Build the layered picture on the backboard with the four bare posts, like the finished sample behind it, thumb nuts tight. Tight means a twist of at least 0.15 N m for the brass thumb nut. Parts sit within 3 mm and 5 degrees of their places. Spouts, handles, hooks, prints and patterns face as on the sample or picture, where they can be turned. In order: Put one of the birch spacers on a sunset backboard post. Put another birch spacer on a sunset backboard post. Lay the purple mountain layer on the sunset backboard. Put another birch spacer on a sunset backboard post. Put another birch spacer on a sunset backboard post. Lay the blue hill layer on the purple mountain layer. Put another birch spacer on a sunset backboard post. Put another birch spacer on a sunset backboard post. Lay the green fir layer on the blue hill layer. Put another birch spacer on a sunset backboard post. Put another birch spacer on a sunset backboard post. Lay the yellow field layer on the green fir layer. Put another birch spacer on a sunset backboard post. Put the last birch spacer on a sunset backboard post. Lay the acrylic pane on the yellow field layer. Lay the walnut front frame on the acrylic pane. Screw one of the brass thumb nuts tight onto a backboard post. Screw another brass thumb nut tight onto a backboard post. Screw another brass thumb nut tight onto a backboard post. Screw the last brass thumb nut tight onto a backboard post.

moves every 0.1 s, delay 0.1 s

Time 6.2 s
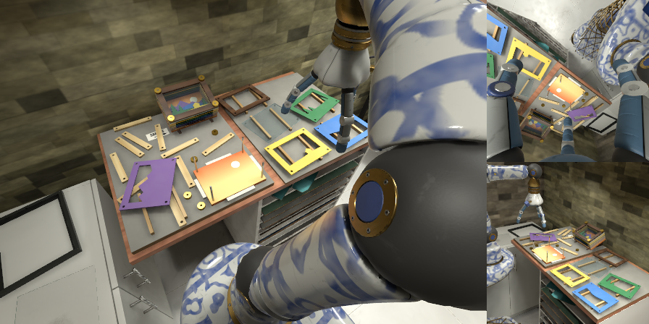C550 R542579346500600500422500437142t500418647i571541647m429541647e530533267

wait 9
R499500501
R495502504t500506500i495497500m505497500
R490506509t500512500i490494500m510494500
R481510517t500511500i490494500m510494500
R473514522t500509499i491495499m509495499
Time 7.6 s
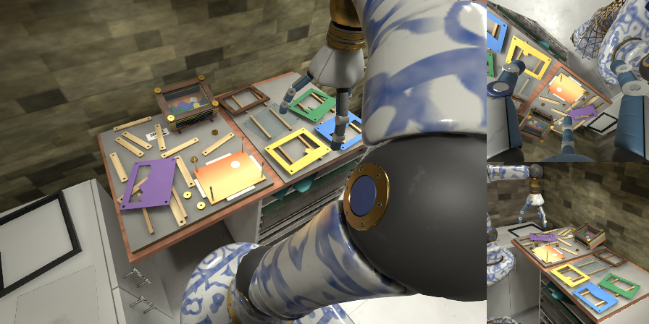C550 R539581349501600499422500437130t500427647i563537647m437537647e527532270

R467516525500501500500t500506500i491495500m509495500
R463517525t500505500i490495500m510495500
R460518524t500506500i490494500m510494500
R458517522t500507500i490494500m510494500
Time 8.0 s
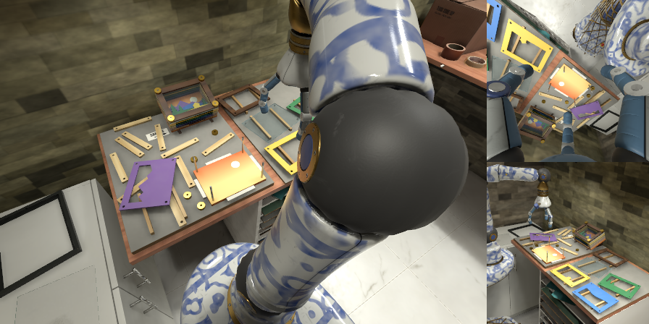C550 R524588359501600499422500438108t500435647i552530647m448530647e519531280

R457517520t500508500i490494500m510494500
R455517518501501501500t500508500i490494500m510494500
R456517516t500508500i490494496m510494496
R455517514t500508500i490494491m510494491
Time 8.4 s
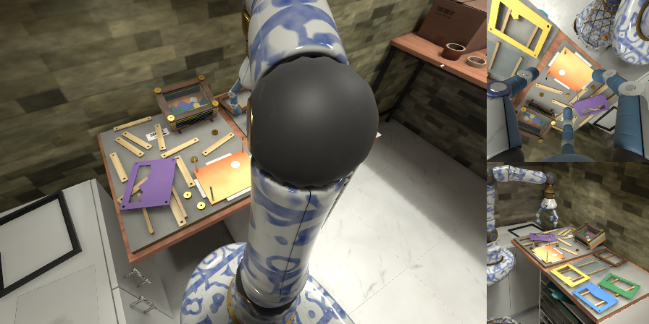C550 R504596368501600499421500439083t500445647i541523647m459523647e509531288

R455517512t500509500i490494488m510494488
R455517510t500510498i490494490m510494490
R455517509500501500500t500512493i491495494m509495494
R455517508t500512489i497498497m503498497
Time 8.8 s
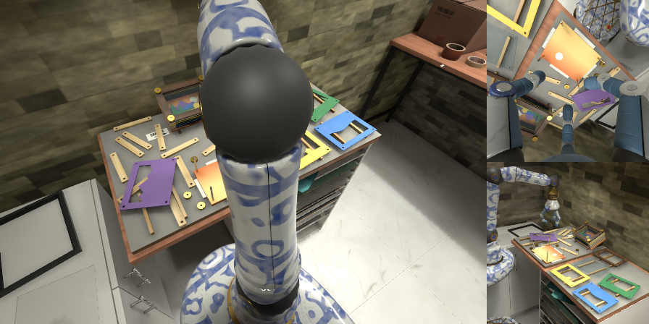C550 R484604373501600499421500439056t500456646i528516635m472516635e499533295

R456517506t500512488i498499499m502499499
R459517505501501501500t500510492i498499499m502499499
R458517504t500506499
R459517503t500497504i495497498m505497498
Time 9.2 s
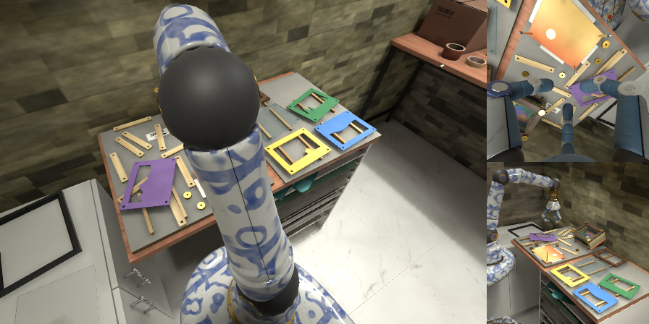C550 R465612376501600500420501440040t500471633i524514633m476514633e488536301

R461517502t500495502i499500500m501500500
R461517502t500500497e475512508
R462517502500501501500t500504496
R463517501
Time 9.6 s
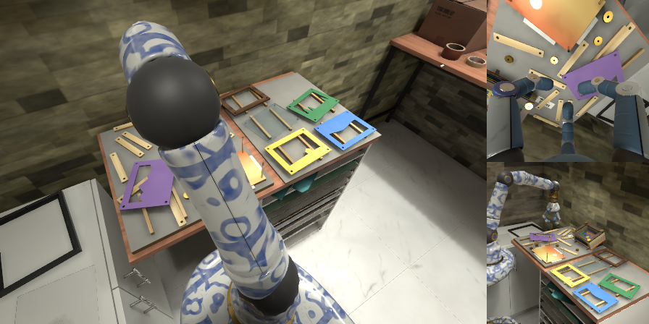C550 R447620377501600500420501440039t500469634i522513632m478513632e478542304

R464517501t500504499
R464517501t500502500
R465518501
R466517501500501501500
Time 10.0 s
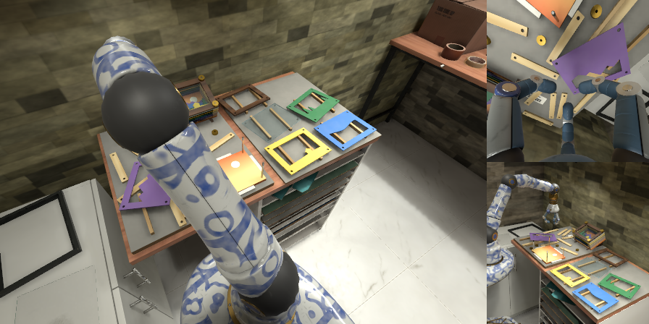C550 R431627377501600499419501441037t500473633i522513632m477513632e468548308

R467517501
R467517501
R468517501
R468518500501501500500
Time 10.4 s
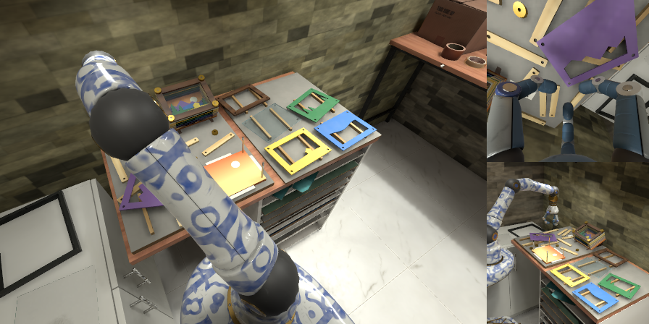C550 R416635378501600499419500442037t500473633i522513632m477513632e459557313

R469517500
R470517501
R472517501
R474515501
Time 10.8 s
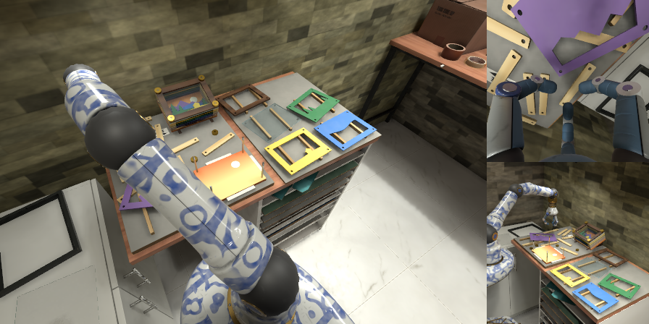C550 R403643378502600500418501442037t500473633i523513632m477513632e452568316

R480511501500501501500
R488507501
R495503500500500501500
hold
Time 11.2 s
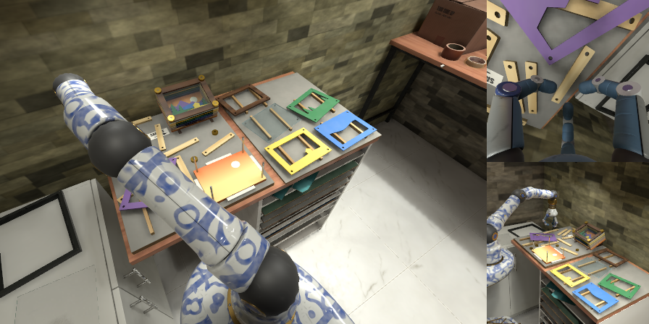C550 R395648378501600500418501443037t500473633i522513632m477513632e449574319

hold
hold
hold
R497506501
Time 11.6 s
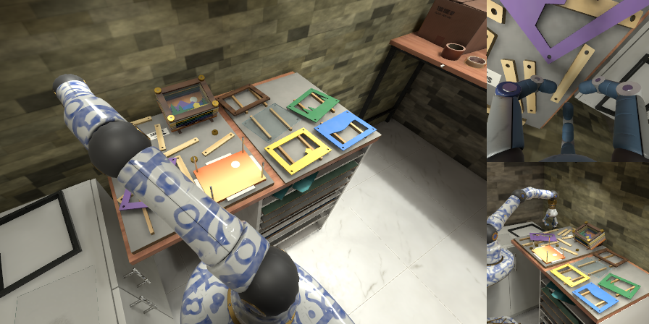C550 R395648378500600500418500443037t500473633i523513632m477513632e449574319

R493513502
R492515502
R493514501
R496508500
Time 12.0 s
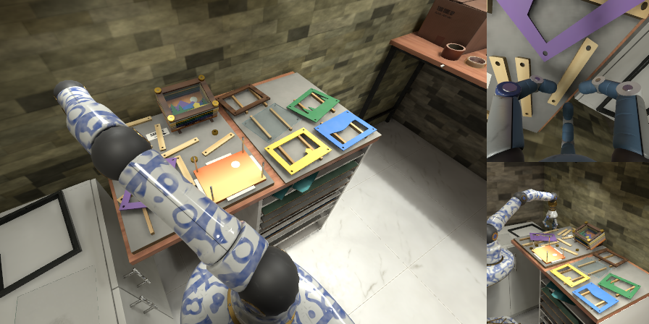C550 R392654379501600500418500443037t500473633i523513632m477513632e447579321

hold
R500500500
hold
R500501500
R500504500
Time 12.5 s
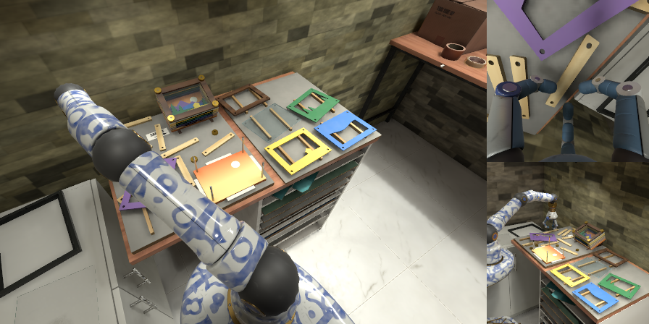C550 R391654379500600500418500443037t500473633i522513632m477513632e447580321

R500507500501500500500
R500512500e496503496
R500514500e495506498
R500511500
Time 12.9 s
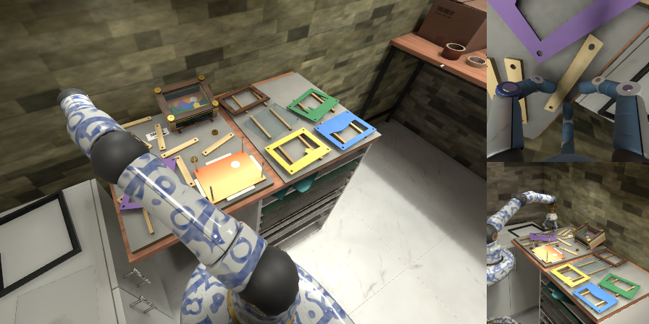C550 R391659379501600501418501443037t500473633i523513632m477513632e445582320

R500506500
hold
hold
Rt500503500i498498500m502498500
Rt500505500i496497500m504497500
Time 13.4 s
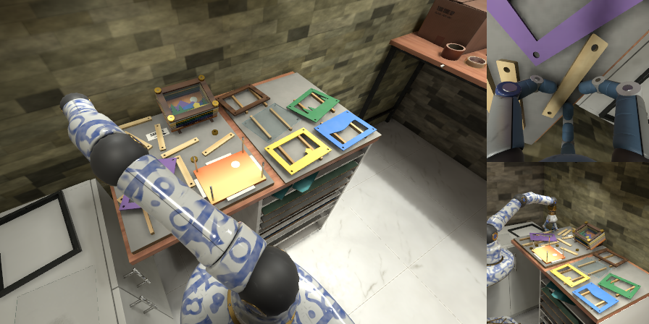C550 R391661379500600501418501443037t500473633i522513632m477513632e445582320

hold
Rt500504500i496498500m504498500
Rt500498500i499500500m504498500
Rm504497500
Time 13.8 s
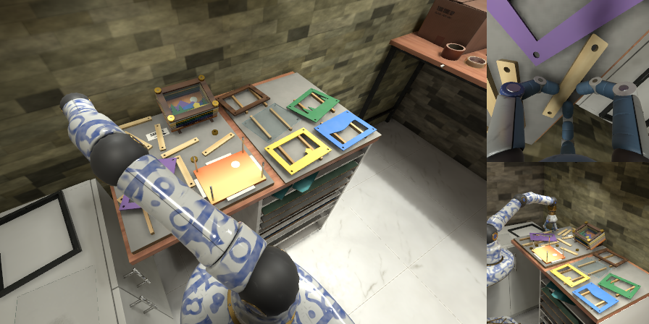C550 R391661379500600501418501443028t500477633i519511633m481511633e445582320

Rt500501499i498498499m501499499
Rt500504499i496497498m503498498
hold
R500498500m503498498
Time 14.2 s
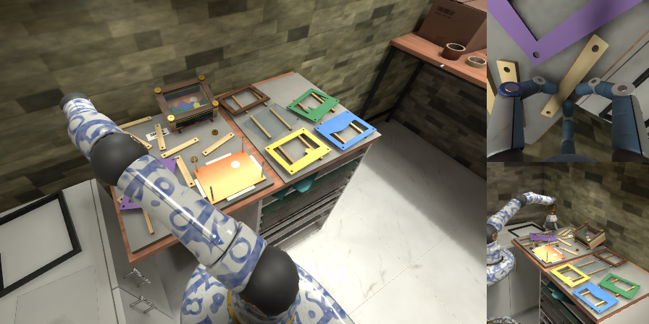C550 R391661379500600501418501443025t500477633i517511632m484510632e445582320

R500496500
R500491500t500504498m501497499
R500486500
R501486500
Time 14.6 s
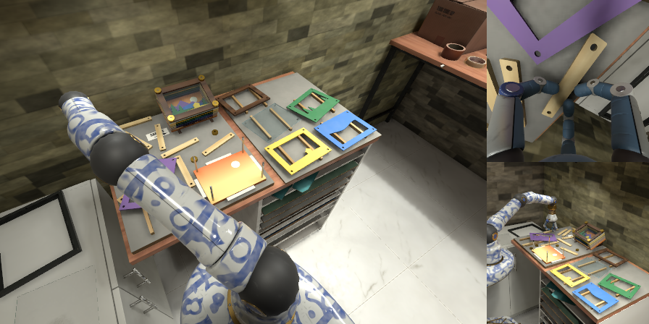C550 R391658379500600501418501443024t500477633i516510632m485510632e446581320

R500490500
R500495500
hold
hold
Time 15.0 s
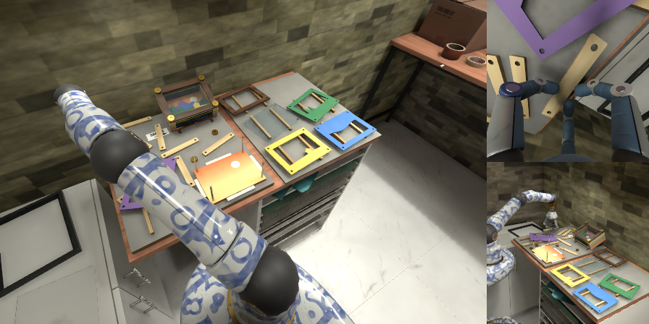C550 R391655379500600501418501443024t500477633i516510632m485510632e446580320

R507495498
R515490496500501500500
R527485492
R538482490500501499500
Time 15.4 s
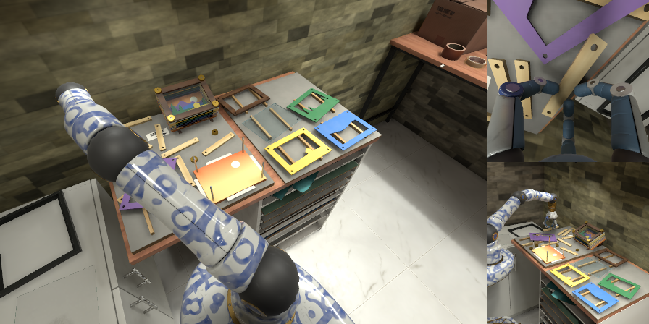C550 R396652378500600501417501444024t500477633i516510632m485510632e449571316

R546482488500502499500
R550485487500502499500
R552486486500501498500t500504497m500496499e526465479
R551486486500501498500e526469480
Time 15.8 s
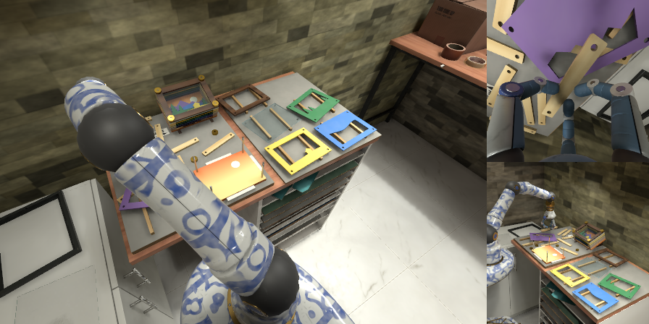C550 R416645372500600501416501445024t500477633i516510632m485510632e461553307

R551486487500502498500i500498500e529472482
R552487487e531474484
R551487487499502498500e532477484
R551487487500502498500
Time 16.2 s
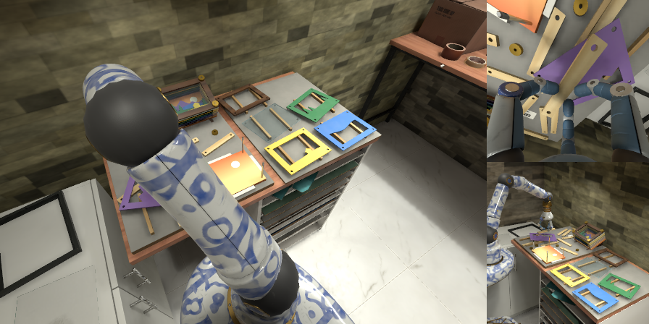C550 R439639366502600502415502447024t500477633i515510632m485510632e475541299

R552488487500502498500
R549491488
R542498490
R532503493500501498500
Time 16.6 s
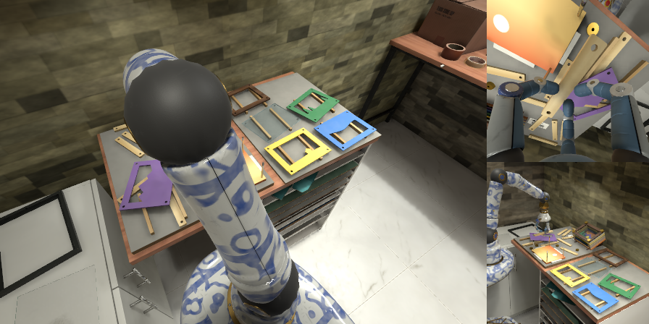C550 R460635360502600502414503449024t500477633i515510632m485510632e490534293

R518504496
R507504499500501499500
R502502500
hold
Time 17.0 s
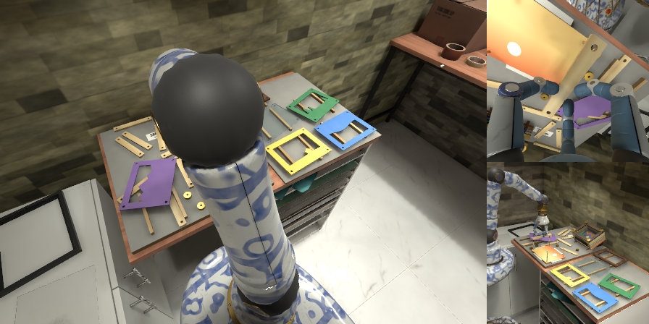C550 R468637359504600502413504450024t500477633i515510632m485510632e493533293

hold
R499500500499500500500
R499502500
R500504500499499501500
R500505499
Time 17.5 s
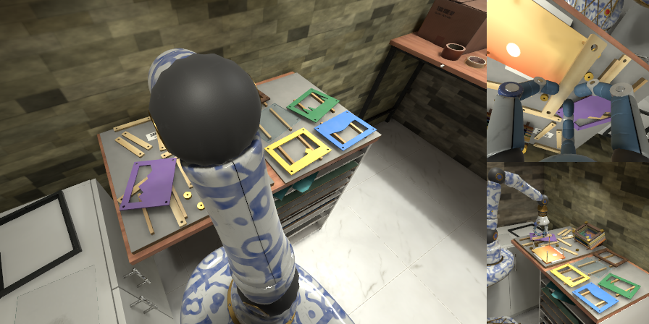C550 R467638359504600501413504450024t500477633i515510632m485510632e492534293

R500509500
R500514500499500500500
R500519500
R501523500
